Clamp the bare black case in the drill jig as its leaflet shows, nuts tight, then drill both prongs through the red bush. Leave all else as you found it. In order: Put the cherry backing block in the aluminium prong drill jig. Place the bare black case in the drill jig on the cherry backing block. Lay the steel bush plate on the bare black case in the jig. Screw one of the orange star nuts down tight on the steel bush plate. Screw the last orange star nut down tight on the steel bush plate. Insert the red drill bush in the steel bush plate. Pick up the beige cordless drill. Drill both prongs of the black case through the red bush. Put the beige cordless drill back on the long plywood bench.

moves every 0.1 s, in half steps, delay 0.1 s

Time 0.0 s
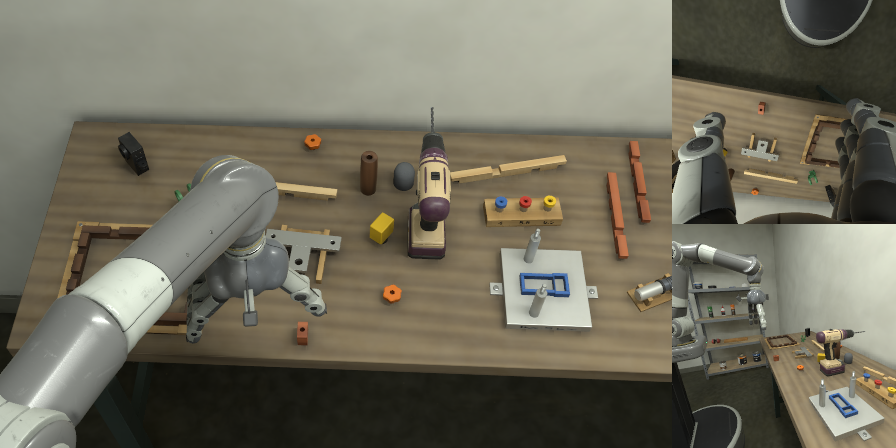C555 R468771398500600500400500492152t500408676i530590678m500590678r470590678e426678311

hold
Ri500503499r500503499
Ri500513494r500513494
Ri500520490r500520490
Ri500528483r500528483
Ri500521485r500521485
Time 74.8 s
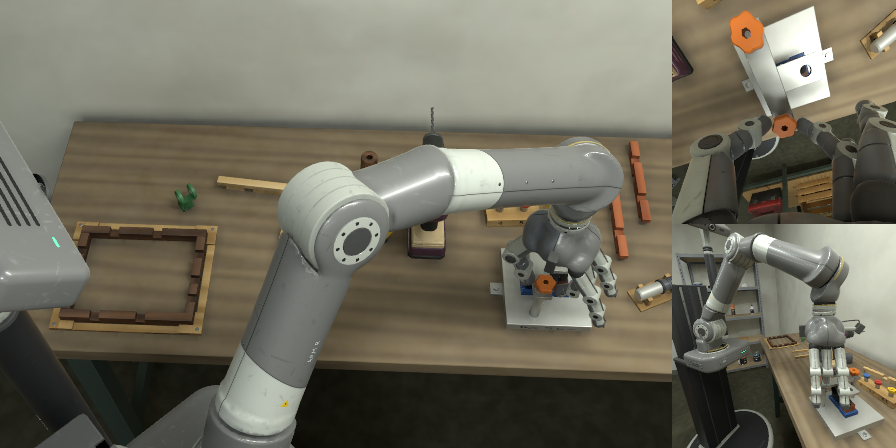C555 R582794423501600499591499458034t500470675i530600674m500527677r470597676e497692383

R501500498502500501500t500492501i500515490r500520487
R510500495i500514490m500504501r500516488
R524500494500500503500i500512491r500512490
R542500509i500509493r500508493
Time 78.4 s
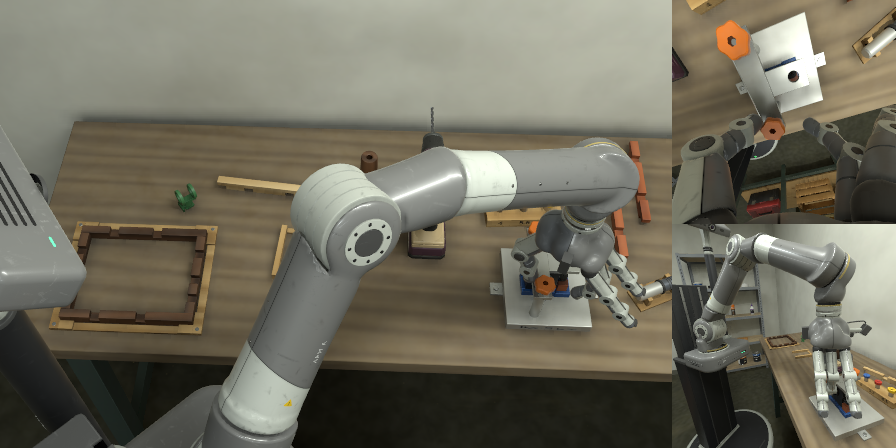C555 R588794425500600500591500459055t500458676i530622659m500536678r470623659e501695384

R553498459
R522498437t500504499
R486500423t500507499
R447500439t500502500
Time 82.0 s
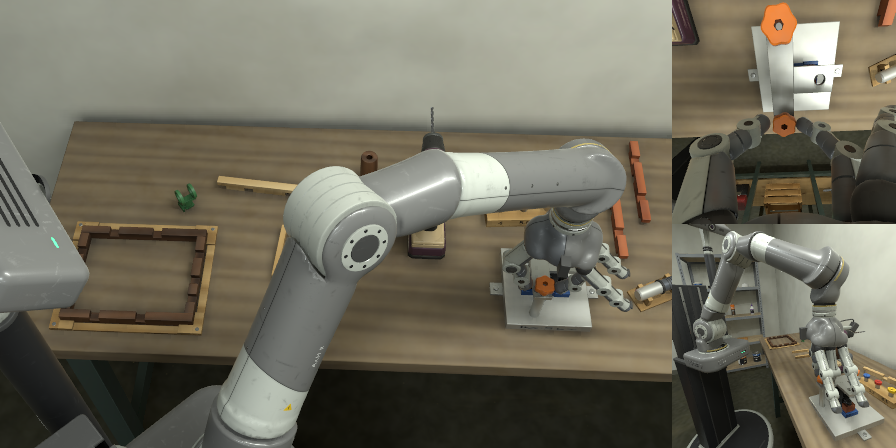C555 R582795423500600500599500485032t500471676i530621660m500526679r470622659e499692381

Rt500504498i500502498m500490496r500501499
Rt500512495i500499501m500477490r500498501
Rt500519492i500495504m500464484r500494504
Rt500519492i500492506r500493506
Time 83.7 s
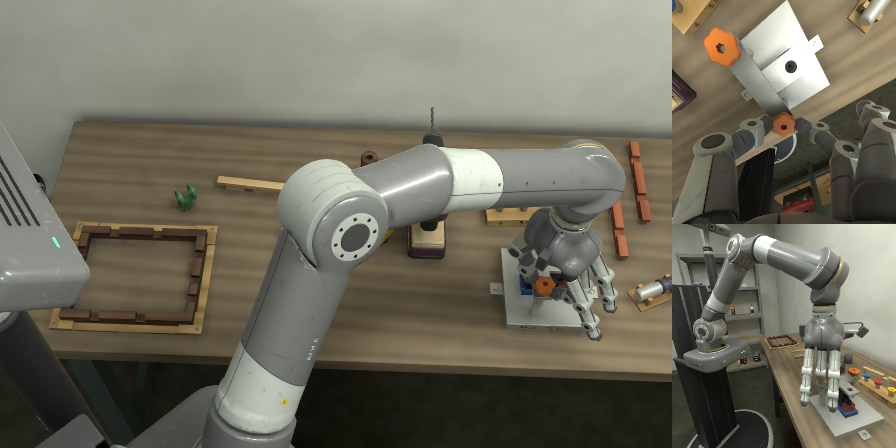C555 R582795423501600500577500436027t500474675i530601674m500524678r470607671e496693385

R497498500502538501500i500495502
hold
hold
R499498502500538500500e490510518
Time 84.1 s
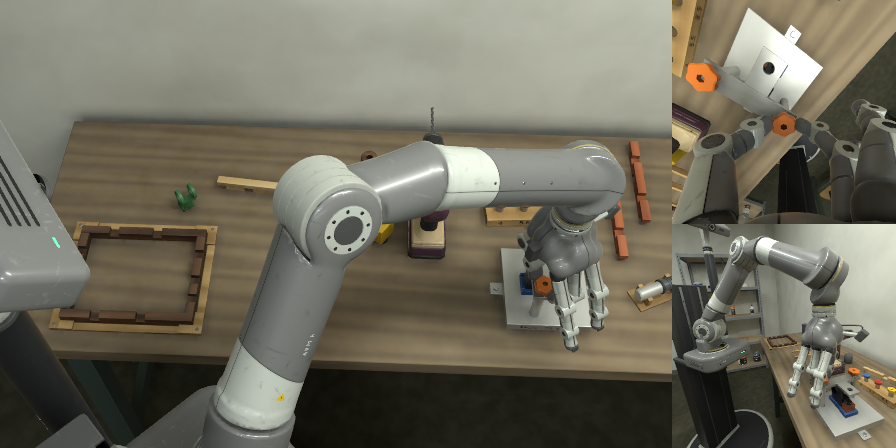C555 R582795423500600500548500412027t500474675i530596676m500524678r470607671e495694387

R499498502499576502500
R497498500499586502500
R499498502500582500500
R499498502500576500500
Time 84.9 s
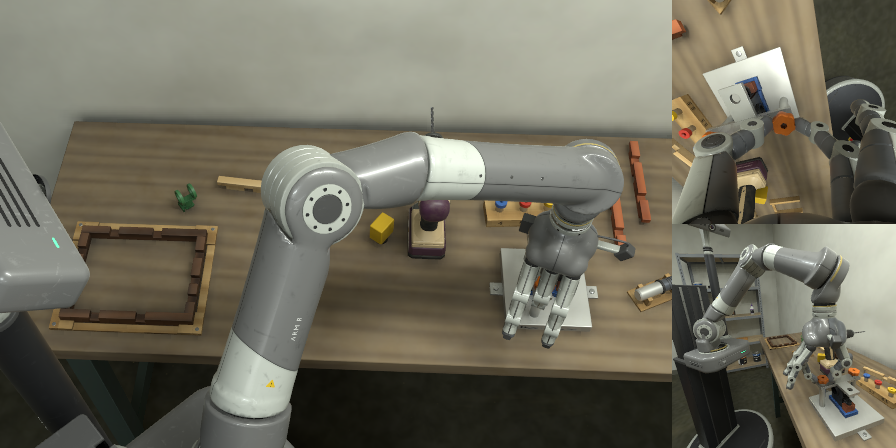C555 R582795423500600500461500408026t500474675i530595676m500523678r470607671e491700396

hold
R500500500501538498500
R500500500501576498500
R499498502500586500500
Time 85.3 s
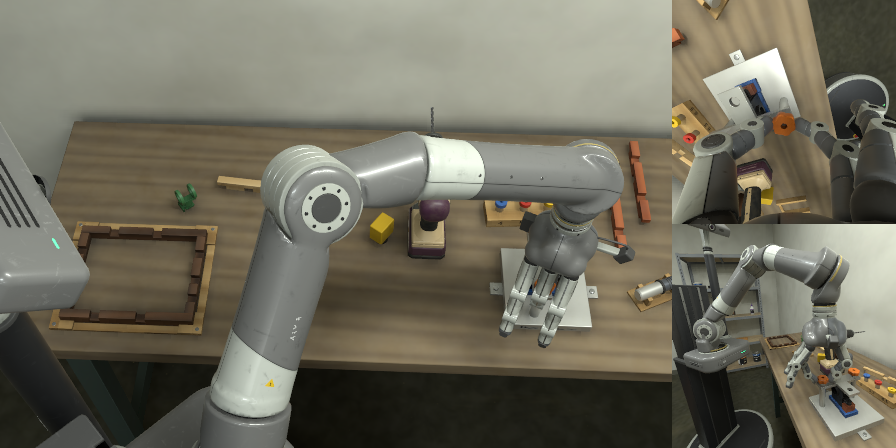C555 R582795423500600500457500410026t500474675i530595676m500523678r470607671e490700397

R500500500500584500500
R503500497500576500500
R505498494500564500500m500467486
R505498491498538499500
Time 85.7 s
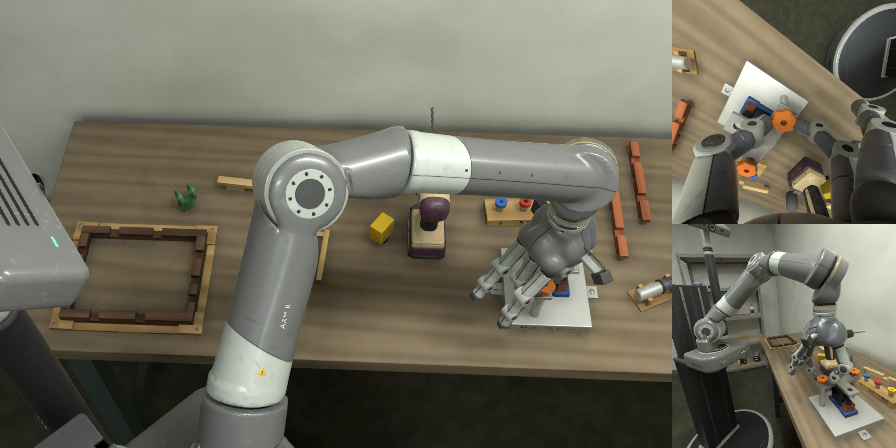C555 R581795424500600500412500453025t500474675i530595676m500522677r470607671e487706404

R506500487498514499500
hold
hold
Re506492492
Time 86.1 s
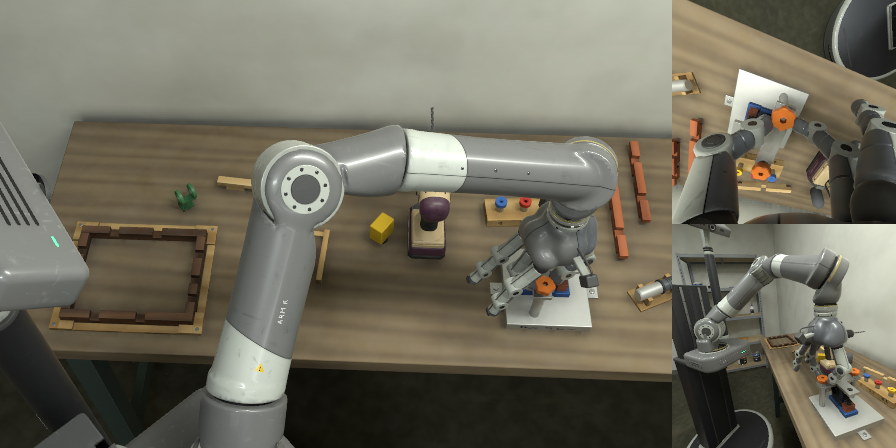C555 R581795425500600501403500475023t500474675i530595676m500520677r470607671e486708406

Re512478476
Re517468464
Re519468461
Rt500521491m500471487e521470460
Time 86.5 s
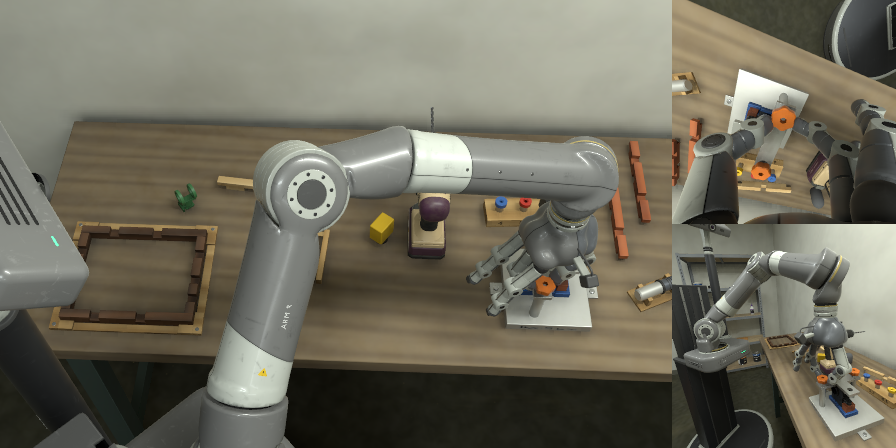C555 R581795425500600501403500474023t500474675i530595676m500520677r470607671e488704402

Re521472460
Re521474460
Re522476461
Re522480461
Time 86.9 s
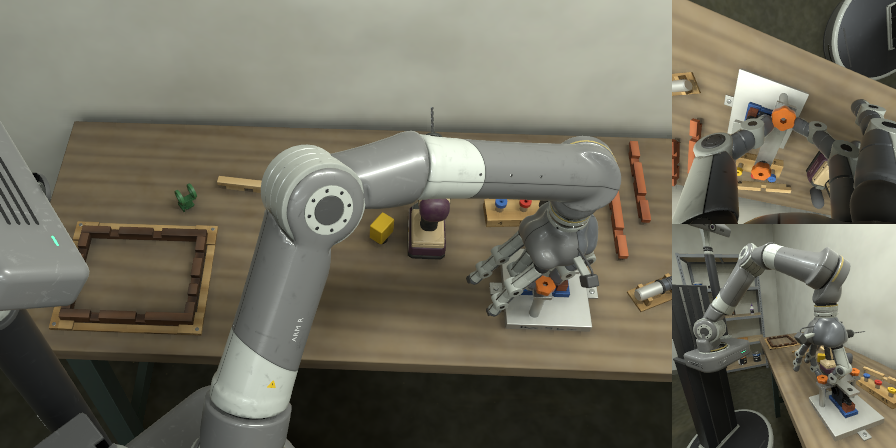C555 R581795425500600501403500475022t500475675i530595676m500520677r470607671e492698394

Re521482463
Re521484463
Re522484464
Re521486466
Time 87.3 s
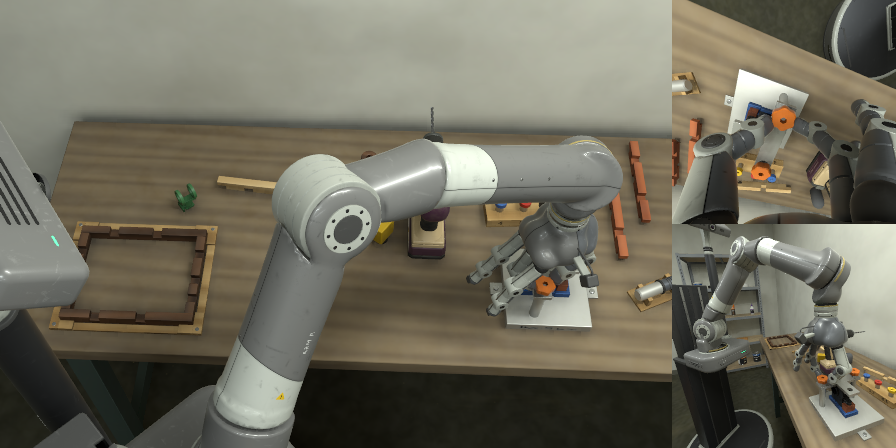C555 R581795425500600501403500475023t500475675i530595676m500520677r470607671e496694386

Re521488466
hold
hold
hold
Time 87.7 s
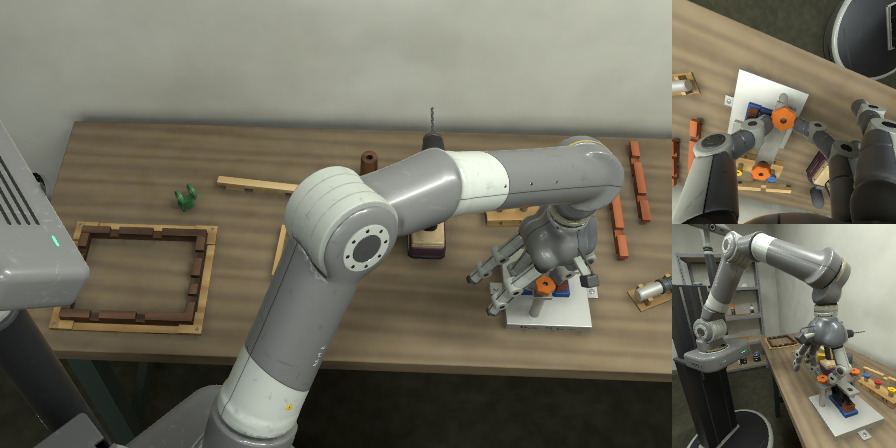C555 R581795425500600501403500475023t500475675i530595676m500520677r470607671e499692380

R506498484t500511497m500484495
R506496484t500501500m500499500
Rt500499500m500501500
Rt500498499m500502499e496502507
R505496491t500497499m500502499
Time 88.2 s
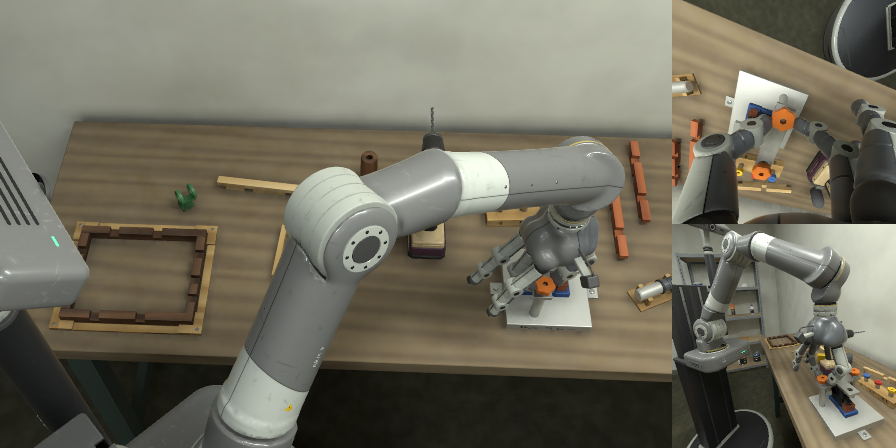C555 R581794424500600501403500475027t500473676i530595676m500523678r470607671e499692380

R501494498t500493499i500508496m500507499r500505497
R501486498t500492500i500516491m500508500r500510493
R500478500500494500500t500496501i500517491m500507500r500513490
R499470502499476502500i500516490m500503501r500512491
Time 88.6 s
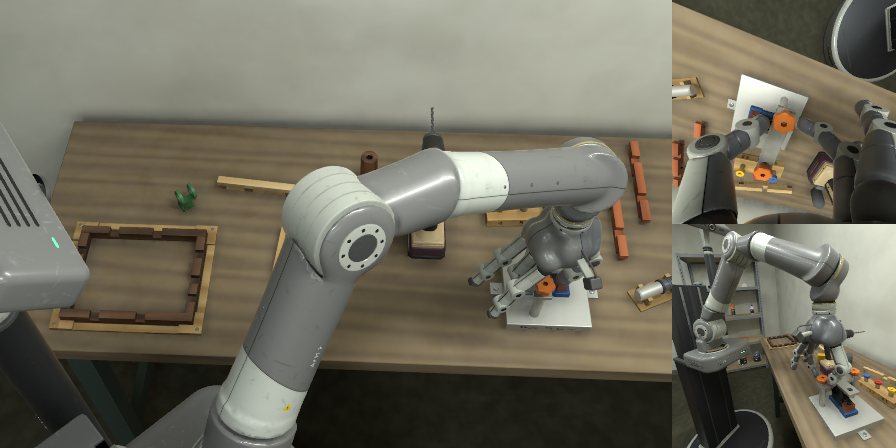C555 R582793423500600500403500475040t500467675i530602673m500530677r470611668e498692380

R499466507499458502500i500513490r500508493
R503478547500460500500i500511491r500505496
R504492592500470500500m500499500r500504496
R504502616499476502500
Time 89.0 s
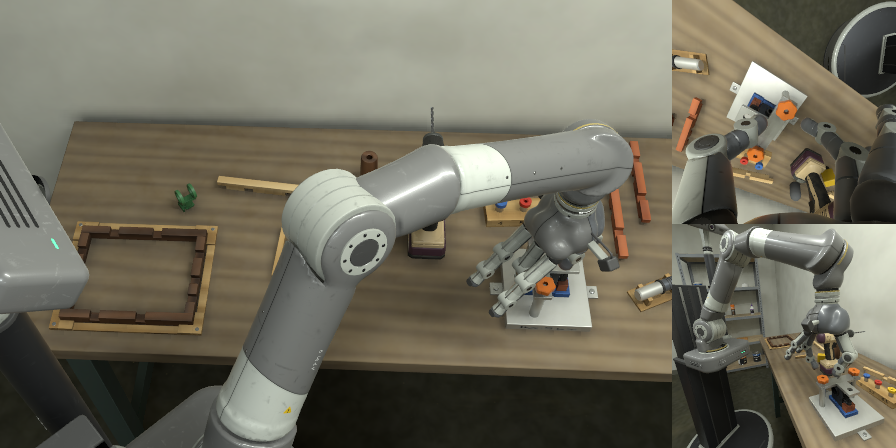C555 R582786427500600500412500452045t500465676i530620660m500533678r470622659e499692380

R506504614499476502500i500502499
R505500612500476500500
R504500610500478500500
R502504593500480500500
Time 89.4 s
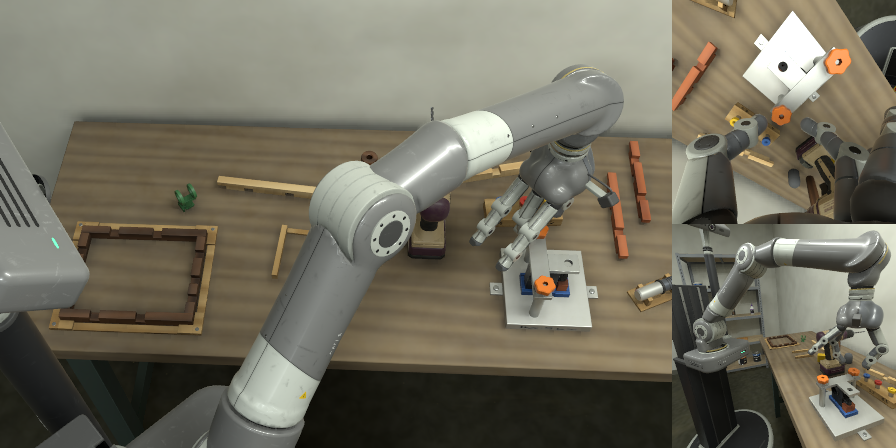C555 R583786453499600499423498436044t500465676i530625657m500533678r470624657e507705394

R504504576502484501500
R506502568502486501500
R504520558503488500500
R503546547503490500500
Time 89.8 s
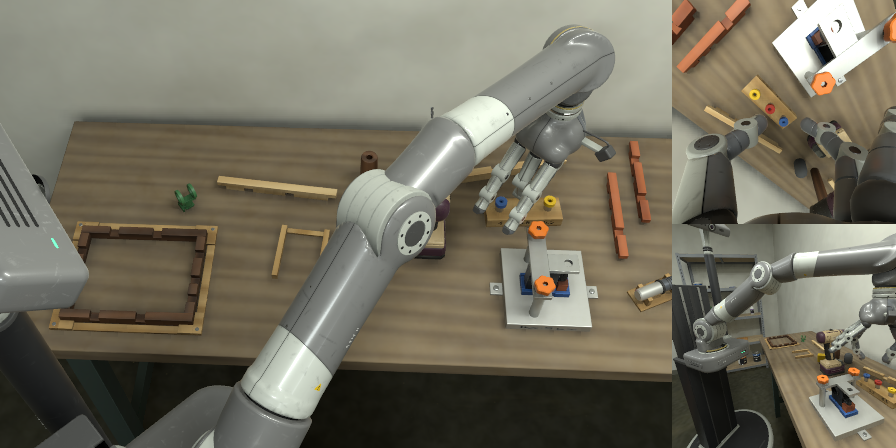C555 R584787471498600497432497427044t500465676i530625657m500533678r470624657e515723404

R500558528
R501562511500498500500
R502542501
R501518498
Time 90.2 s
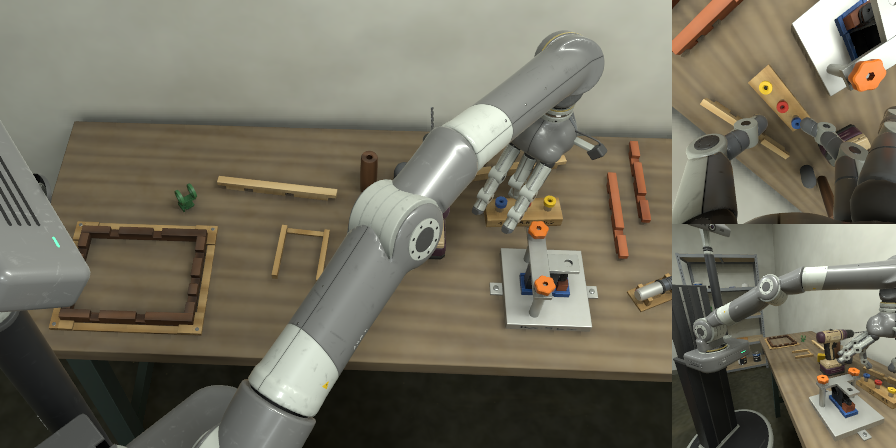C555 R584798478498600497436497423044t500465676i530625657m500533678r470624657e517732408

R500500500
hold
Rt500501500m500498500
R501518498t500510500m500490500
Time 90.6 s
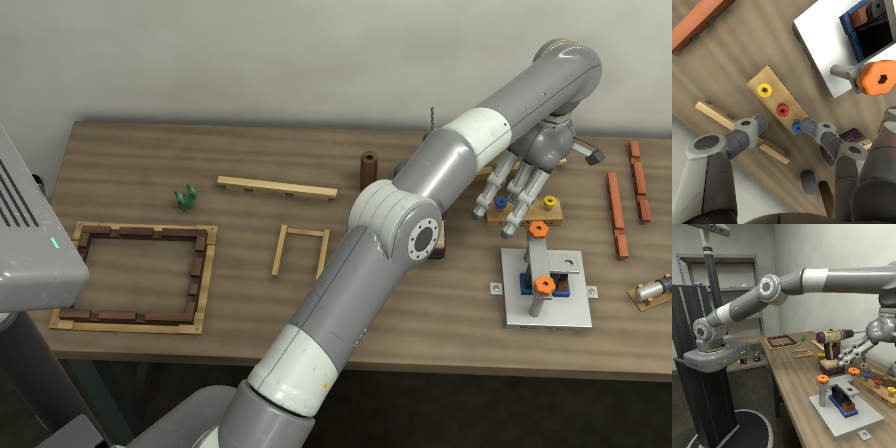C555 R584801478498600498436497423044t500465676i530625657m500533678r470624657e517732408

R503540500t500512500m500488500
R503546500t500512500m500488500
R501538498t500502500m500498499
R500522500t500507498i500498501m500488496r500497503
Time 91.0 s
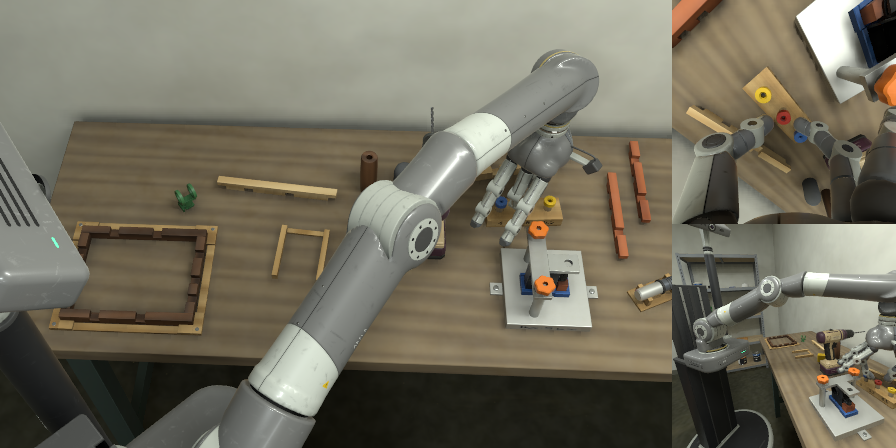C555 R584808478498600497436497423023t500475676i530625657m500522678r470624657e517733408

R500512500t500505500i500500499m500495500r500501500
R500506500t500501500i500501499m500501501
Rt500508497i500498502m500489496r500497502
Rt500516493i500495504m500475488r500494505
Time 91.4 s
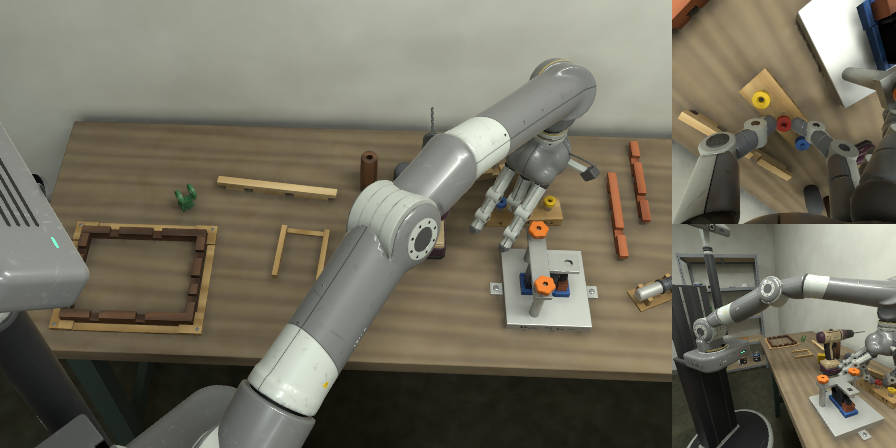C555 R584811478498600498436497423018t500478676i530624657m500519678r470625657e517733409

Rt500520491i500493506m500468484r500492506
Ri500492506m500469484r500494505
Rt500520491i500492506m500468484r500495503
Ri500492506r500498502
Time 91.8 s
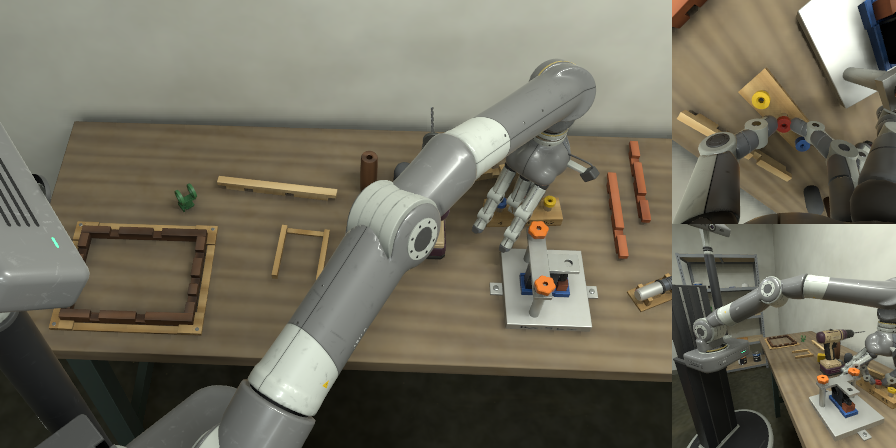C555 R584811478498600498436497423015t500480675i530618663m500518677r470612668e517733409

Ri500492505r500499501
R500498500i500492505
R500478500i500492505
R500450500i500492505r500499500
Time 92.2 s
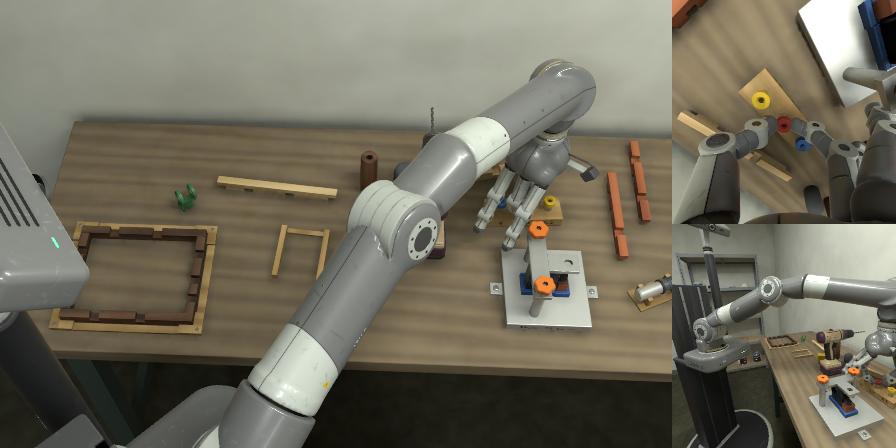C555 R584811478498600498436497423015t500480675i530607669m500518677r470609670e517733409

R497434495500498500500i500492504
R493432486500496500500i500494503r500498501
R488430471500486500500t500520492i500495502r500494503
R483426452500472500500
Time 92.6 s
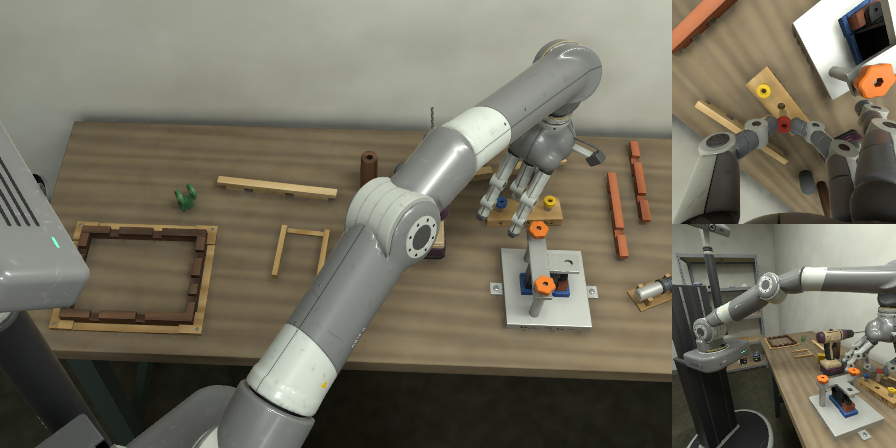C555 R583798477498600498437497422015t500480675i530598675m500518677r470607670e516729407

R479426432499460502500
R479434419499454502500i500498501r500495503
R488444412497450500500e474416431
R499450405497448500500
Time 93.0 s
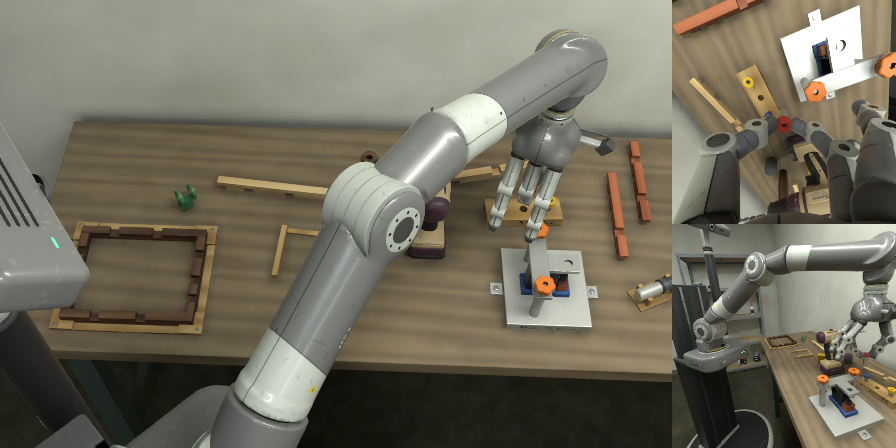C555 R580783463499600498461498408014t500480675i530595676m500518677r470601674e508709397

R525464406497450500500
R547480414499450502500
R561510434499454502500
R563538456497462500500
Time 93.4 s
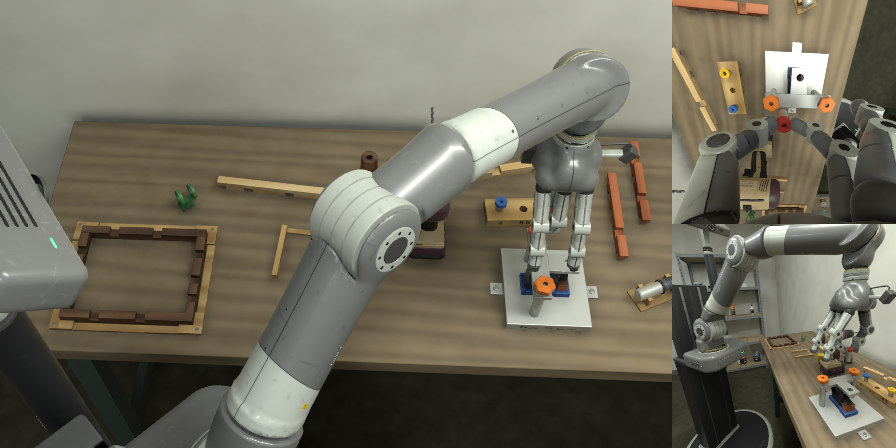C555 R584775443501600498500498400014t500480675i530594676m500518677r470598676e507697383

R546554479497474500500
R525556492500486500500
R508538496
hold
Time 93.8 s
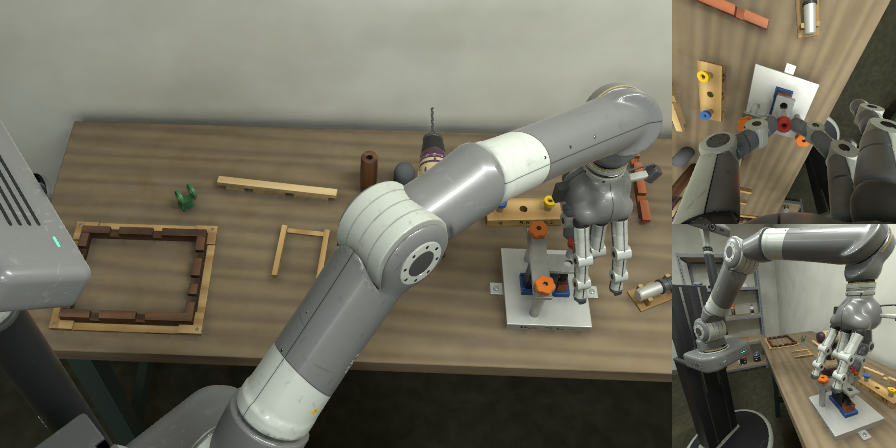C555 R594785436501600497522497402014t500480675i530594676m500518677r470598676e514701382

hold
R500500500
hold
R502504501
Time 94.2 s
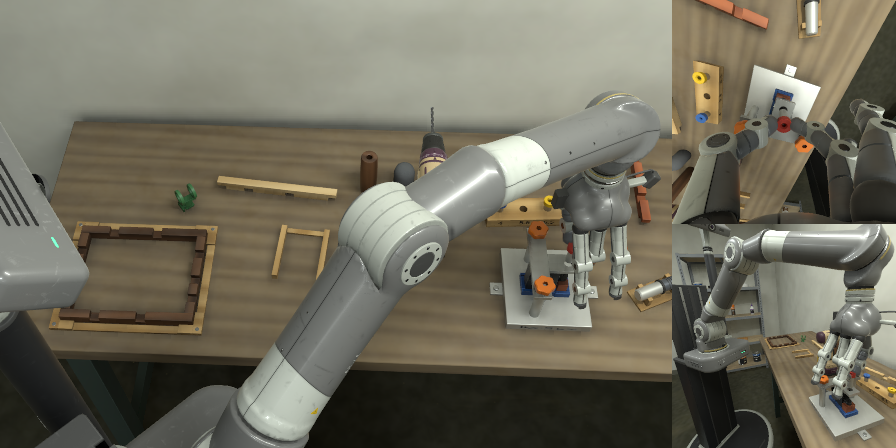C555 R595787436501600497522497402014t500480675i530594676m500518677r470598676e514701382

R502508501
R501510498
R501508498
R500506500
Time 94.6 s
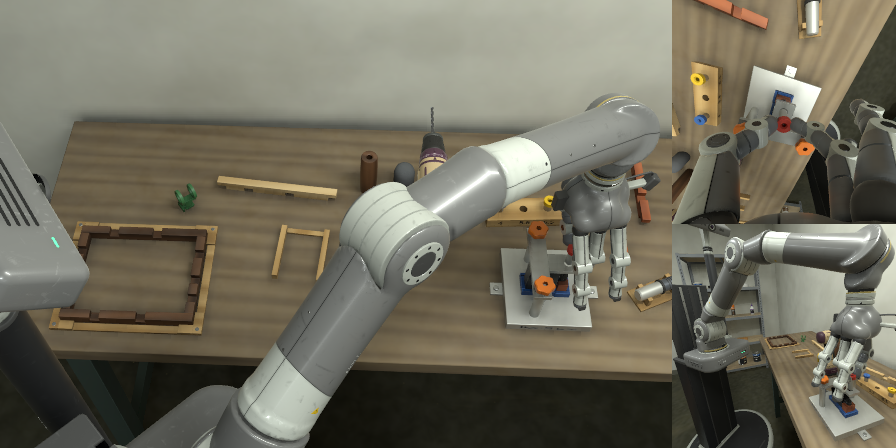C555 R595788437501600497522497402014t500480675i530594676m500518677r470598676e515702383

R500506500
hold
hold
R500508500
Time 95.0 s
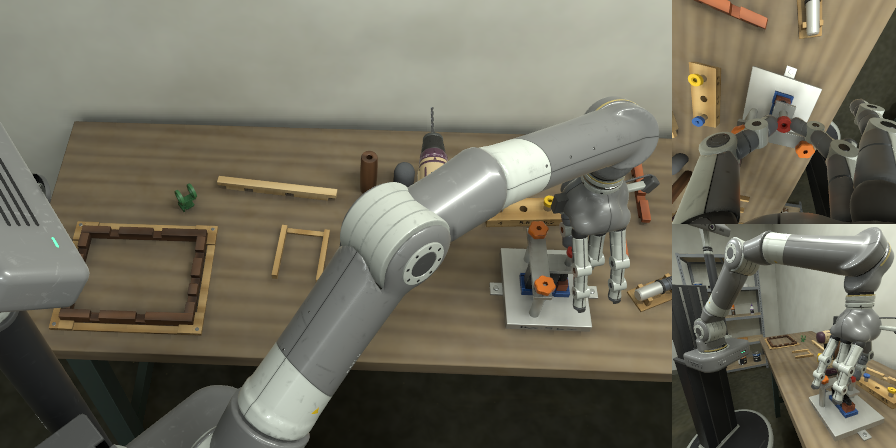C555 R595790436501600497522497402014t500480675i530594676m500518677r470598676e515702383

R500514500
R500518500
R500516500
R500516500
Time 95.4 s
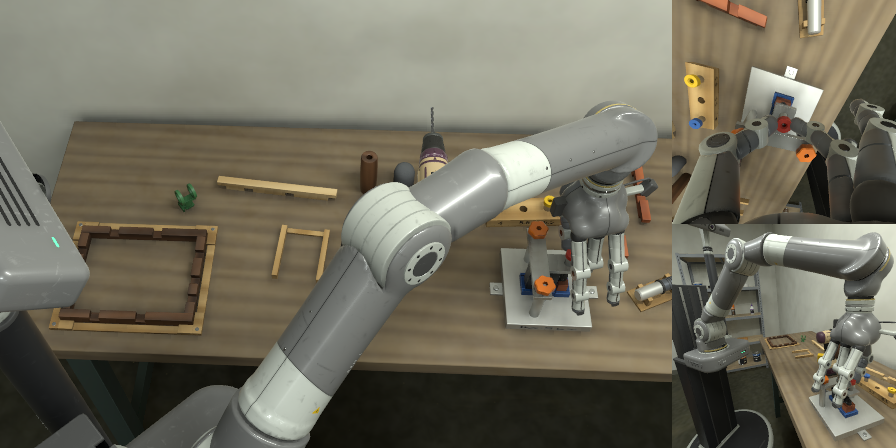C555 R595792436501600497522497402014t500480675i530594676m500518677r470598676e515703383

R500514500
R500508500
hold
hold
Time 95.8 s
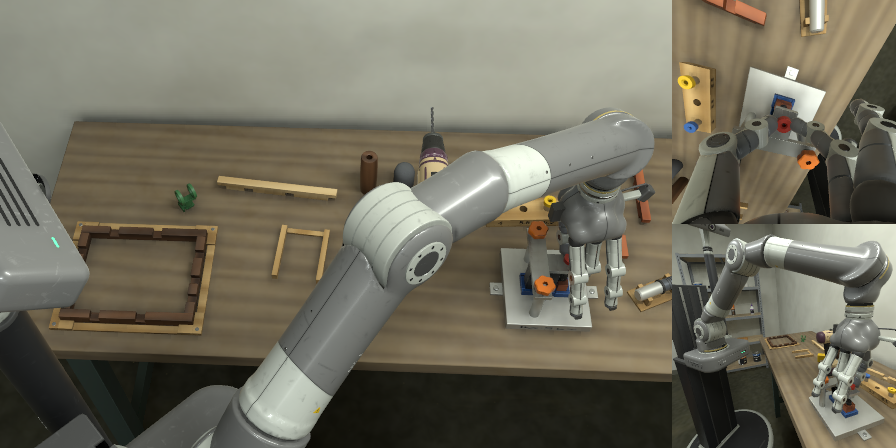C555 R595795436501600497522497402014t500480675i530594676m500518677r470598676e515703384

Rt500485501i500499500m500507500r500502498
Ri500486505r500494502
Rt500484501m500506499r500488505
Rt500484500i500487504m500509500r500486506
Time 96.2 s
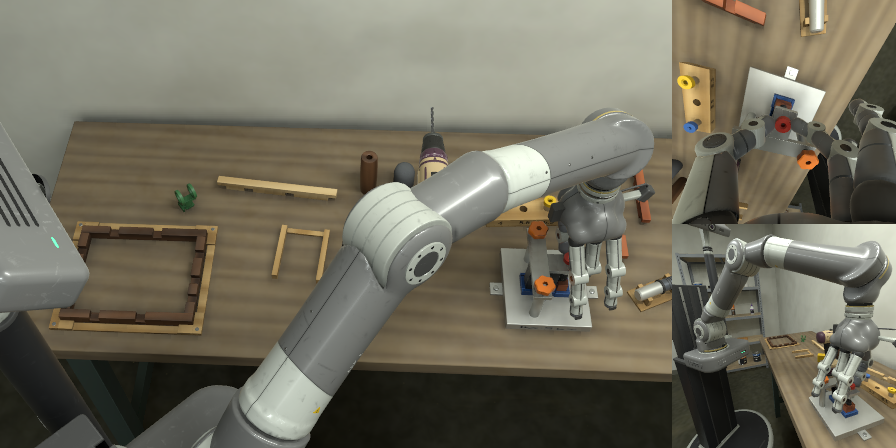C555 R595795436501600497522497402025t500472675i530591678m500520677r470597675e515703384

Rt500483500i500492502m500511501r500488504
Rt500485500i500493501m500512502
Ri500494501m500513502r500495501
Rt500495500i500495500m500512501r500495501
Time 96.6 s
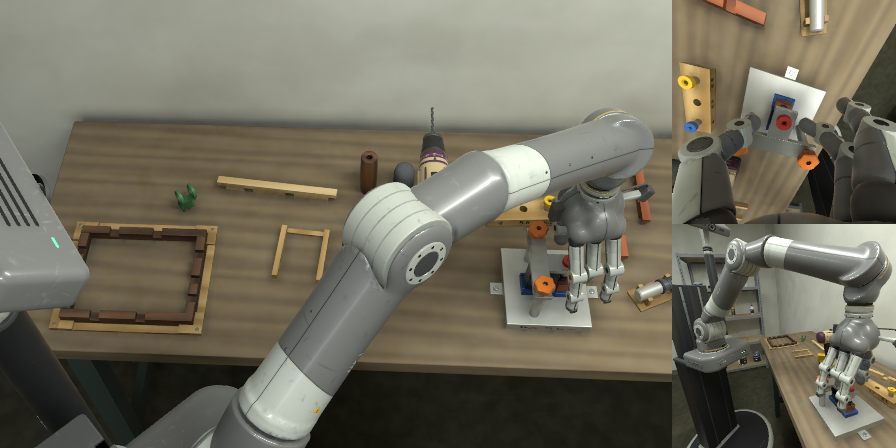C555 R595795436501600497522497402055t500454676i530577682m500532677r470582681e515703384

Ri500495500m500511500r500495501
Ri500495500m500509500r500495501
Ri500495500r500496500
Ri500495500m500503500r500496500
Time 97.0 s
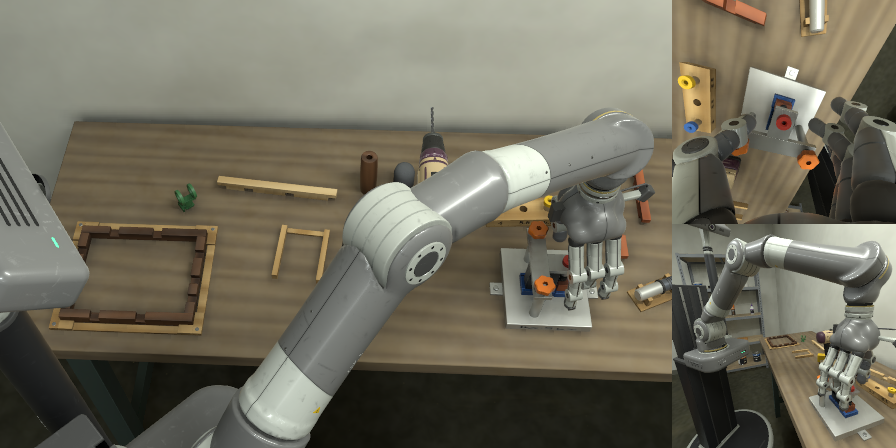C555 R595795436501600497522497402071t500450676i530571682m500544678r470577682e515703384

R500498500i500495500r500496500
R500488500i500495500r500496500
R500476500i500495499r500496500
R499464502i500496499r500496500
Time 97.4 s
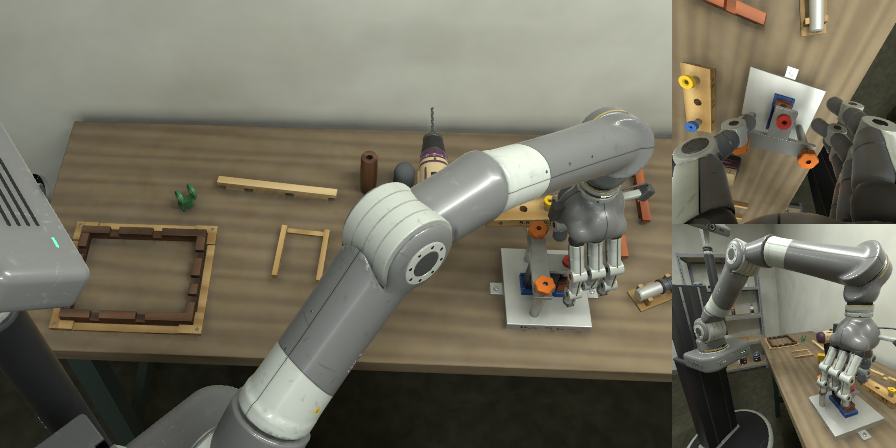C555 R595794436501600497522497402075t500450676i530564682m500548678r470571682e515703383

R497456503500494500500i500496499r500496500
R488454511499466502500i500495499r500496500
R479458519497438503500i500495499r500496500
R472466524499426502500i500495499r500496499
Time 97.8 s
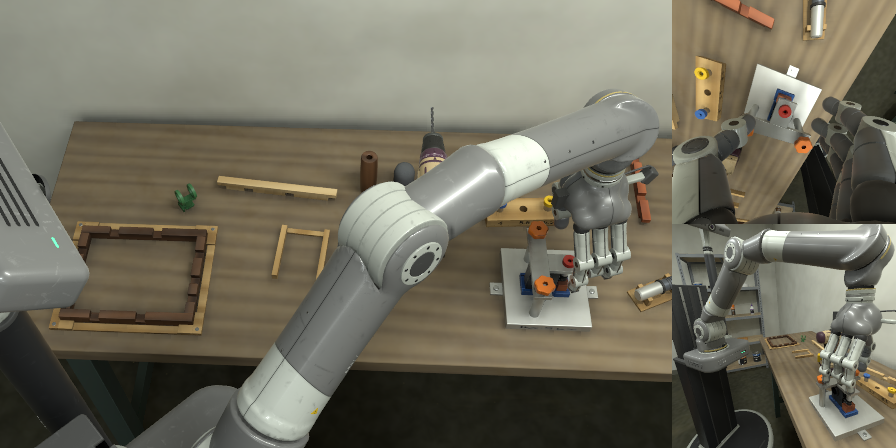C555 R594785438501600497533497406076t500449676i530558681m500548678r470566682e514701382

R471472525500424503500i500495499r500496499
R469476524499424504500i500495499r500496499
R468480523499426504500i500496499r500495499
R468482523500426503500i500496499r500495499
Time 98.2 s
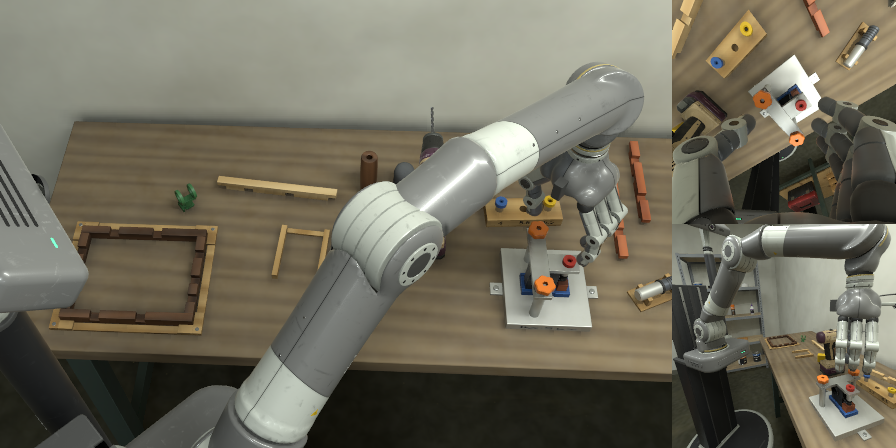C555 R587779443501600497580497439076t500449676i530552679m500548678r470561681e512699381

R468482520500424503500i500498499r500495499
R469482518500424503500r500495499
R469484521500426503500r500495499
R469484518499426502500r500496499
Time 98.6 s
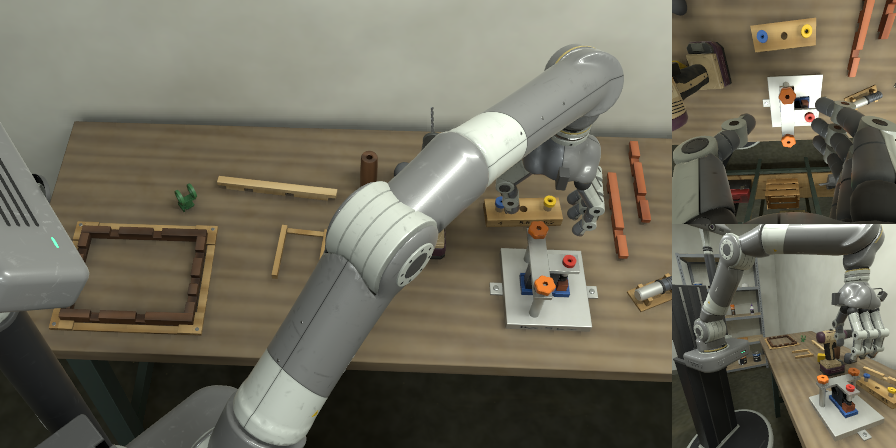C555 R580775448501600498600499494076t500449676i530549678m500548678r470555680e510697379

R469484518499424502500r500496499
R469486515500424503500r500497499
R469488515499426504500
R469486515499426502500
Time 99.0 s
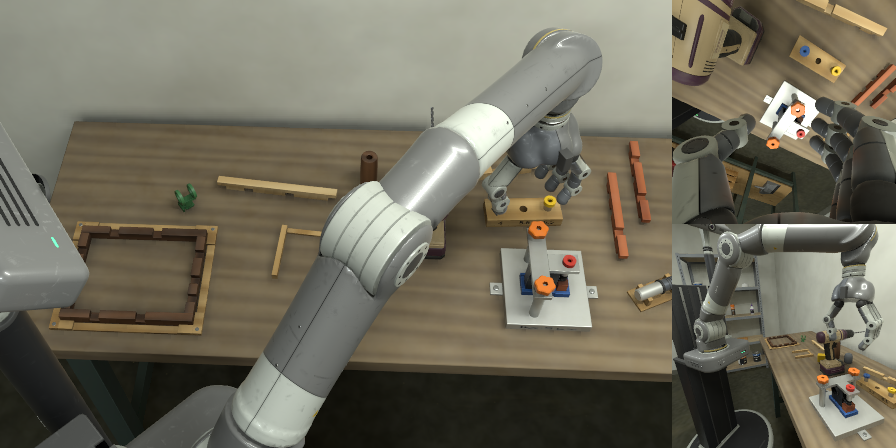C555 R574771452501600498590500544076t500449676i530549678m500548678r470550679e509695378

R469486515500424503500
R468486513500424503500
R468486513499426502500
R466488513499426502500e502496491
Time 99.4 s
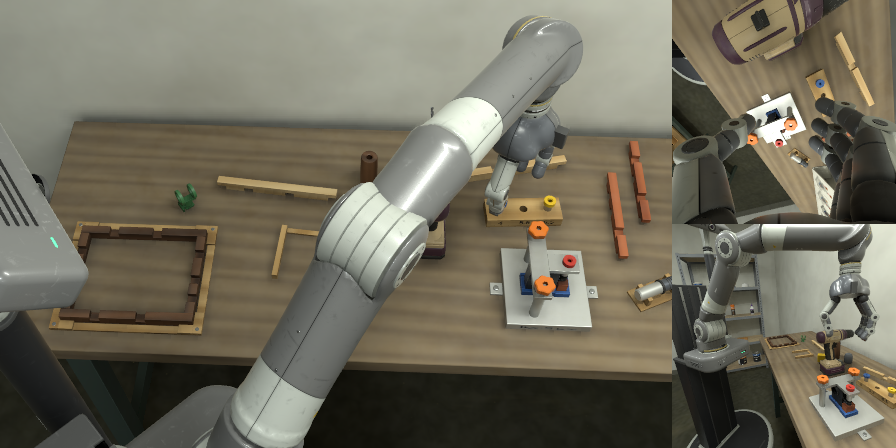C555 R567768455501600498550501587076t500449676i530549678m500548678r470549678e508694376

R466488513500424503500
R468488510500424503500
R467488511499426502500
R463488513499426502500
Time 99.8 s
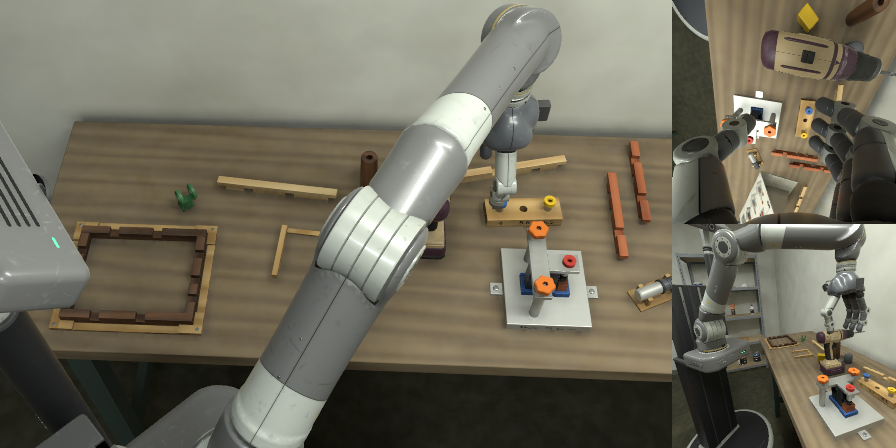C555 R559765458500600498486502599076t500449676i530549678m500548678r470549678e507692374

R463488510500424503500
R464488509500424503500
R461490509500426503500
R458492512499426502500
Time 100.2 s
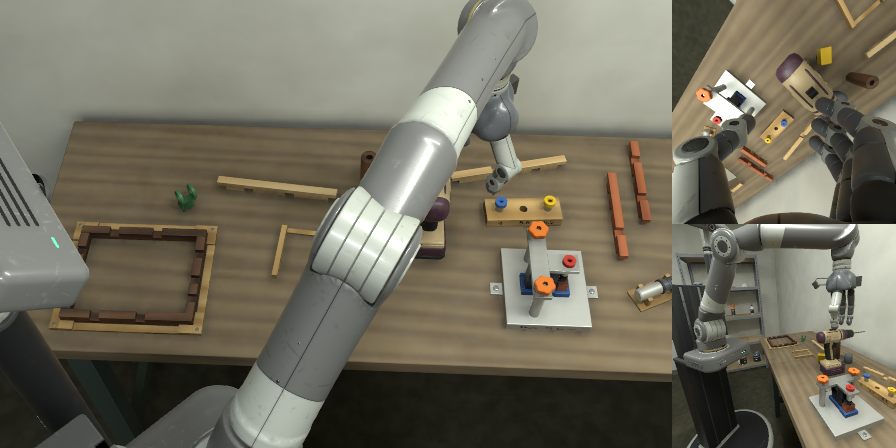C555 R550763460500600499433501574076t500449676i530549678m500548678r470549678e506691373

R457494511500424500500
R458502509502426501500
R462512505500432503500
R477510502499458502500
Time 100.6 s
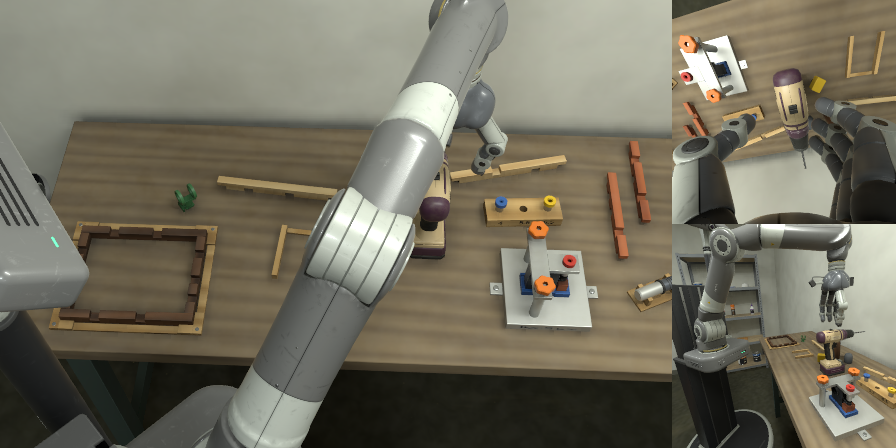C555 R542762462501600499405501531076t500449676i530549678m500548678r470549678e504690372

R493504502500486500500
hold
hold
R500526500
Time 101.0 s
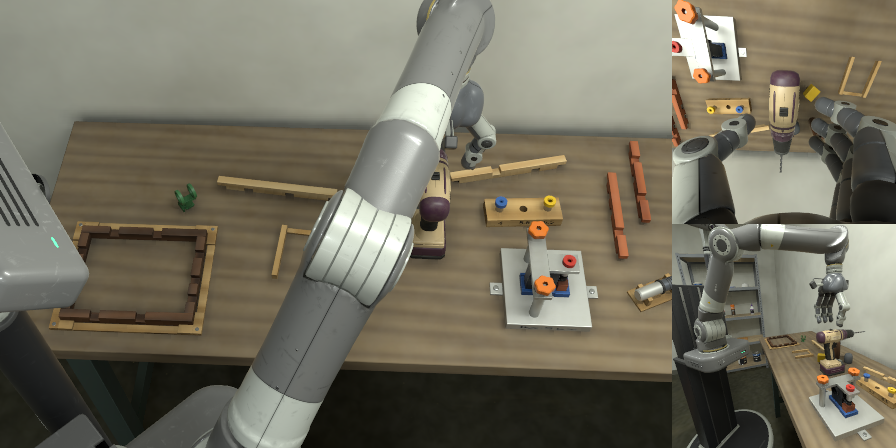C555 R538763463500600499400500505076t500449676i530549678m500548678r470549678e504689371

R500550497500498500500
R501554498
R501546498
R500544497
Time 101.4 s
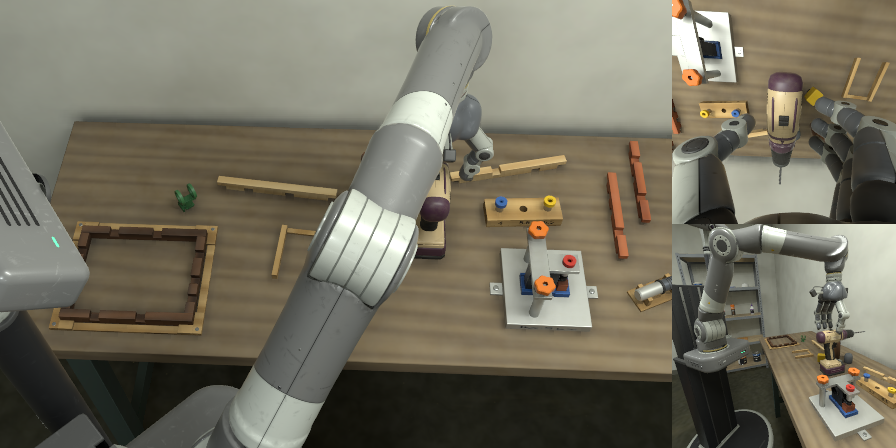C555 R538772463500600498400500505076t500449676i530549678m500548678r470549678e505690371

R501540498
R500524500
R500508500
hold
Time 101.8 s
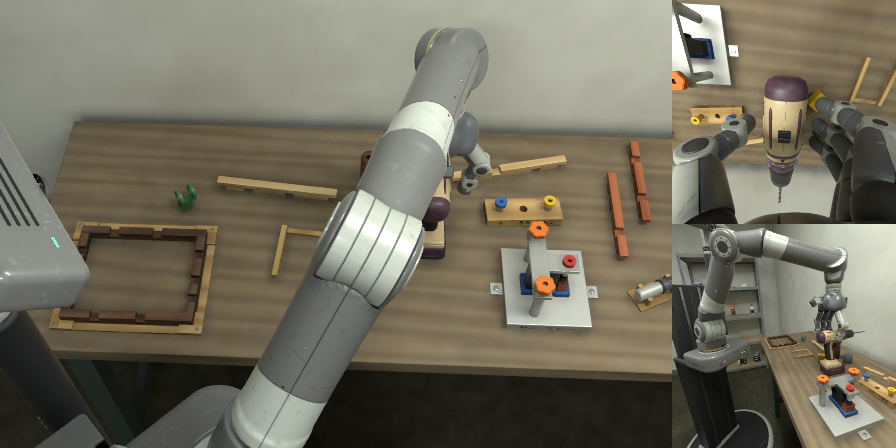C555 R538780463500600499400500505076t500449676i530549678m500548678r470549678e507691372

hold
Rt500512500i500490500m500489500r500489500
Rt500513502i500493502m500494502r500493502
Rt500523496i500486498m500486498r500486498
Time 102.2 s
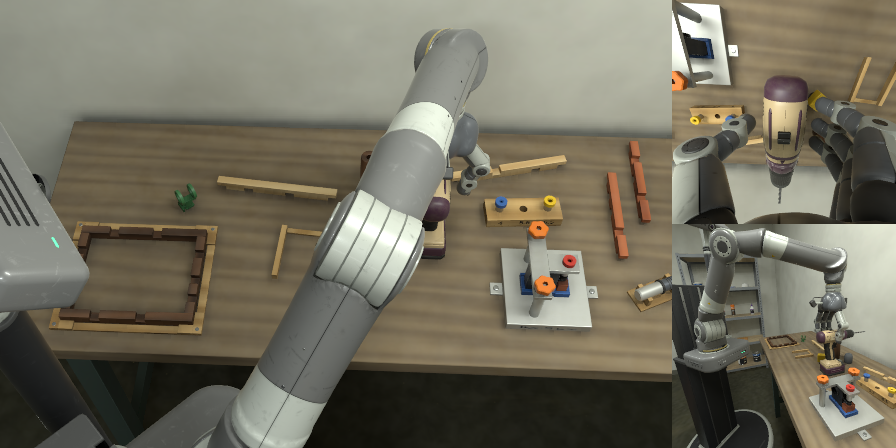C555 R538780463500600499400500505072t500451676i530547678m500546678r470547679e507691372

Rt500525493i500486498m500486498r500486498
Rt500525492i500486498m500486498r500486498
Rt500524490i500487497m500487497r500487497
Rt500524490i500487497m500487497r500487497
